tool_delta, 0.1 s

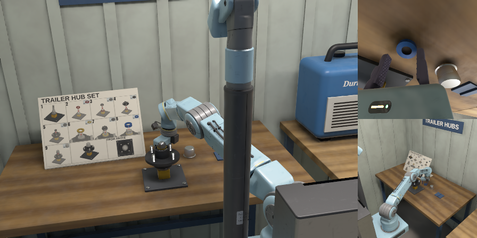R -79 763 1445, -9 99 7, 58 0 81, 53. Base. Camera 791, -2 39 92, 100 4 0

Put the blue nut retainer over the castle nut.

R501501513 B500500500
